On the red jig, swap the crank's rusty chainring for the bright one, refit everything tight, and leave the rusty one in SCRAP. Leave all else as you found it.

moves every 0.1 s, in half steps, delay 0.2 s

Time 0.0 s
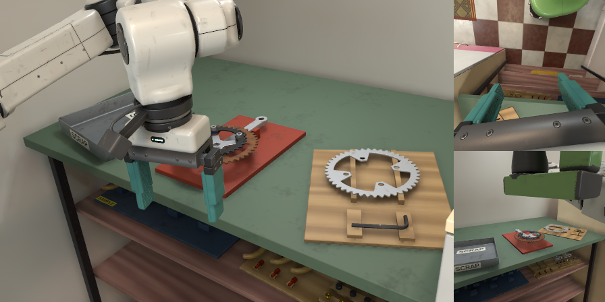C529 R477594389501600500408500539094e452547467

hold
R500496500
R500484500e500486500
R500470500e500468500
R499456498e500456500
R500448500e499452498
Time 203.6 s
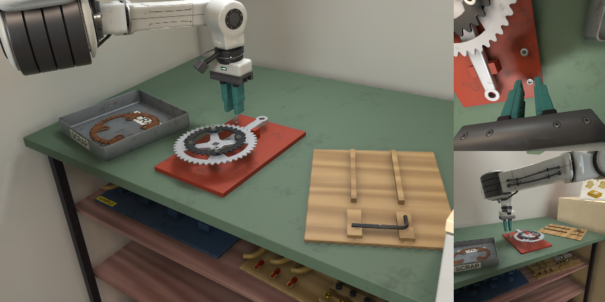C529 R495629539500600499423501563021e421557505

hold
hold
R501510502
R503522503
R503526503e508506500
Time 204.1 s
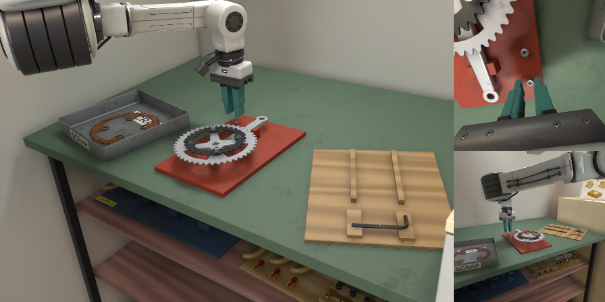C529 R496630539500600500422500563021e421558505

R501518502
R498508501
hold
R500500500
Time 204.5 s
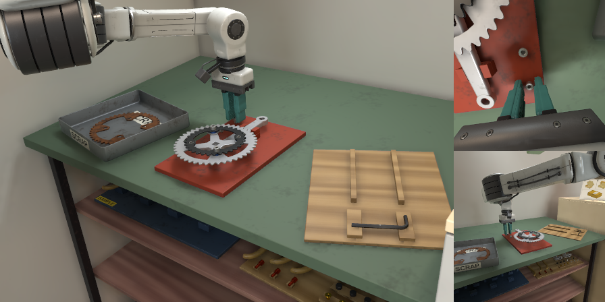C529 R496634539500600500422500563021e423559505

R500500500500498500479
hold
hold
hold
hold
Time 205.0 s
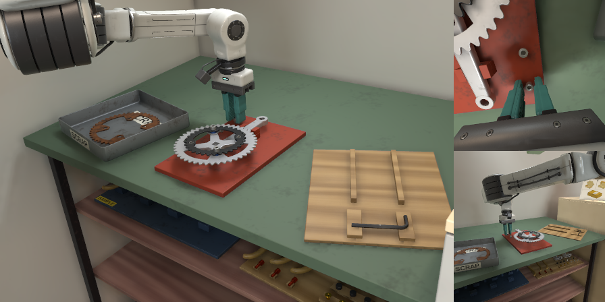C529 R496635539500600500422500562021e423559504

hold
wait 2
R500482500500498500500
R500466500500492500500
R500452500500480500500
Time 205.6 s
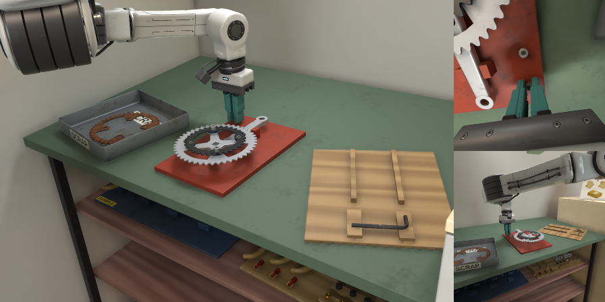C529 R496635539500600500422500562011e423559504

R499446498501470502500
R499444496501464502500
R495446491500460500500
R486464473500460500500e477482499
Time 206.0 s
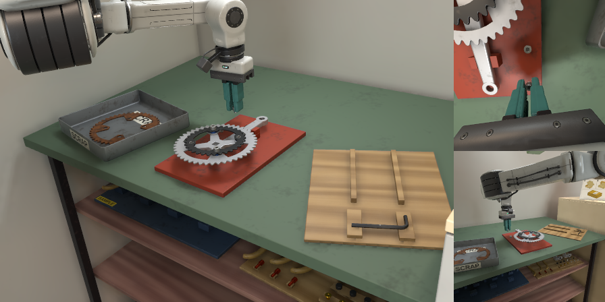C529 R496626539500600500414500552011e421556505

R477482457500462500500e462492492
R470496448500462500500e455500488
R469500444498460501500
R469498444498460501500
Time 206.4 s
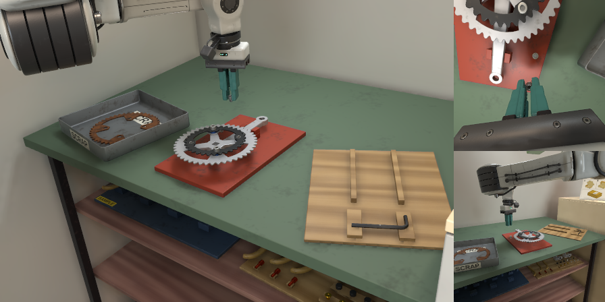C529 R493618534500600501403499525011e416552505

R471498444498460501500
R469500444500460500500
R469500443500460500500e459508481
R469500443500462500500e461508480
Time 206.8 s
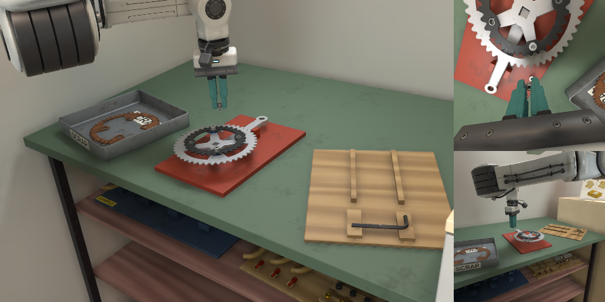C529 R487618523500600500400500496011e407554501

R469500443498462501500e463510480
R469500444498460501500e460512478
R469498444500460500500e464512477
R472498446500462500500e467510479
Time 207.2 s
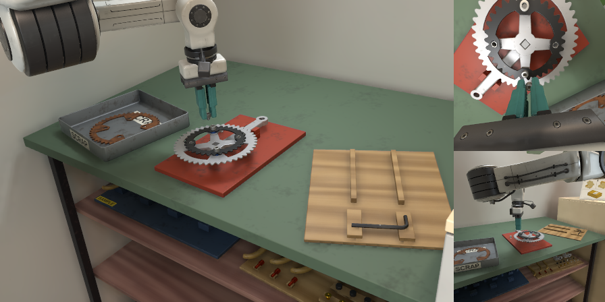C529 R481618512500600501404500472011e398556497

R472500448498464501500
R477500459498470501500
R483500472500480500500
R492500486500490500500
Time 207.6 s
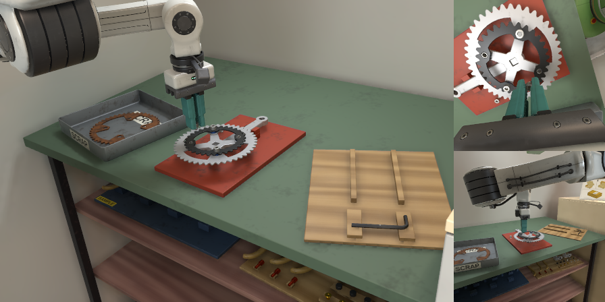C529 R474618499500600500418500443011e391558492

hold
R499498498
hold
hold
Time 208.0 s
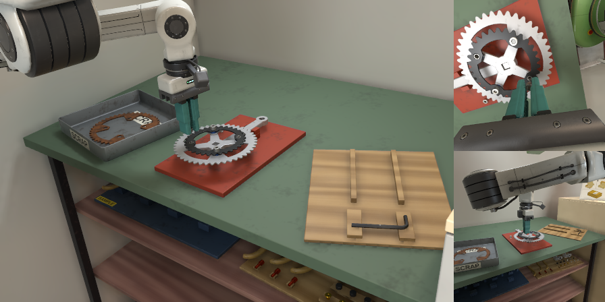C529 R471618496500600500424500435011e389560490

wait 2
R500514500
R500526500
R502526499
R500516500
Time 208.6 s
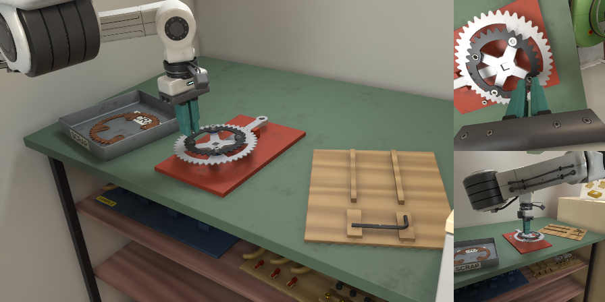C529 R471620495500600500424500435011e389560490

R500510500
R500508500
R500506500
hold
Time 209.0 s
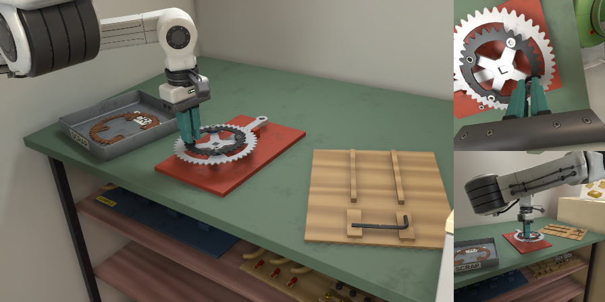C529 R471623496500600500424500435011e389563490

hold
R500500500500546500500
R500500500500590500500e502462514
R500500500500610500500
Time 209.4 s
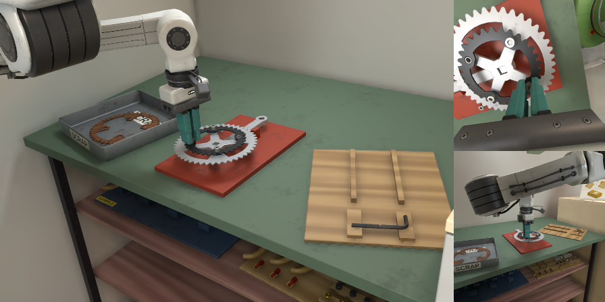C529 R471624496500600500421500438011e389563489

R500500500500604500510
R500500500500568500506
hold
hold
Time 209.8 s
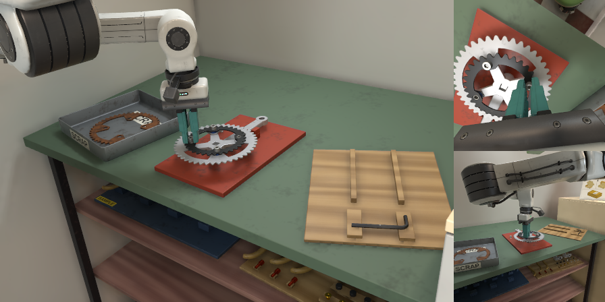C529 R471624496500600500400500500011e389556492

R499500498
R492502500
R485504498
R488502487
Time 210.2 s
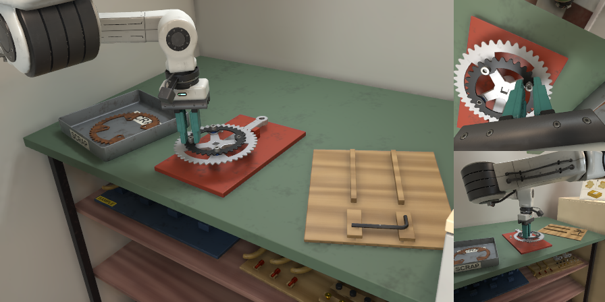C529 R471624495500600500401500512017e389555492

R492500473
R507500475
R521500492e526498517
R524500524
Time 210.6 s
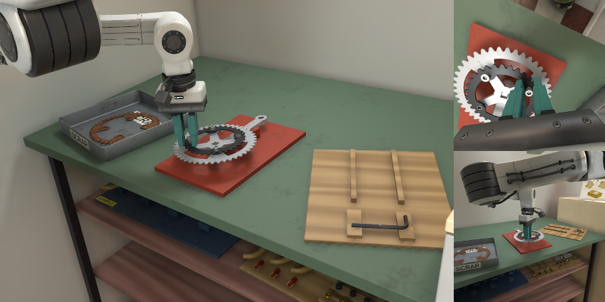C529 R470624492501600500401500512018e388556491

R513500550
R496500543
R480498516
R476498476
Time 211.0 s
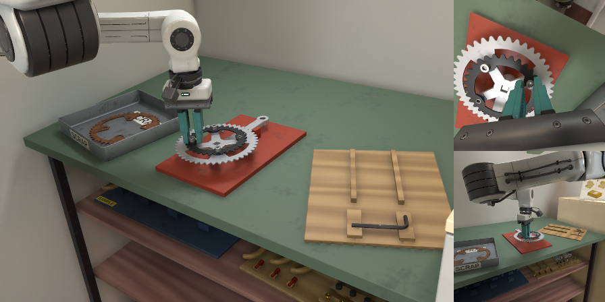C529 R473624498499600500401499511017e391555493

R485498450
R504498455
R520500484
R523500522
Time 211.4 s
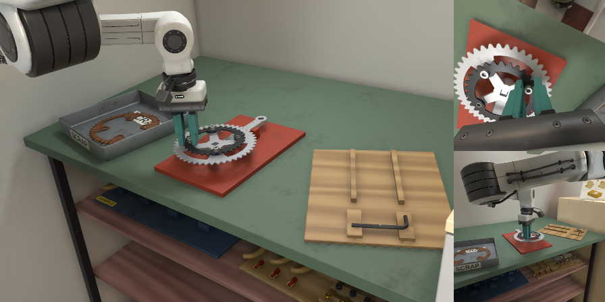C529 R470624493500600500401500511018e388556491

R515500550e514490513
R496500545
R480498516
R476498476
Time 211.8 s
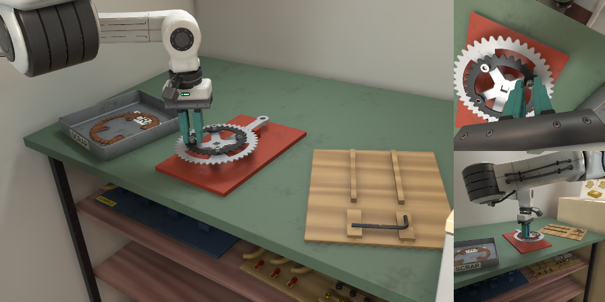C529 R473624497499600500401499511018e391556493

R485500450
R502500456
R520498482
R523500522
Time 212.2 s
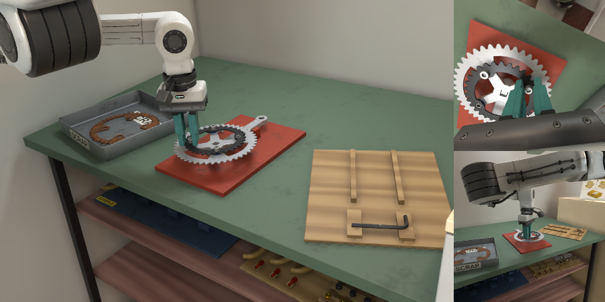C529 R470624494501600500401501511018e388556491

R513500550
R496500543
R480498516e478486490
R476498476e477492486
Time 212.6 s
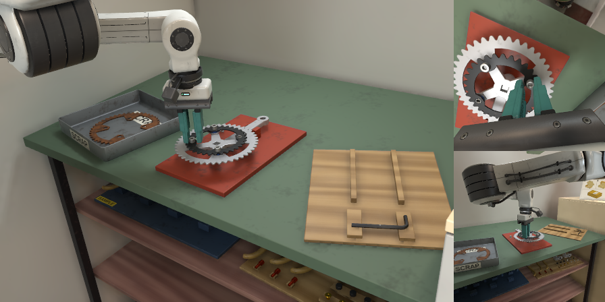C529 R473624498499600500401499511018e391556493

R485498450
R504498455
R520500484
R523500522
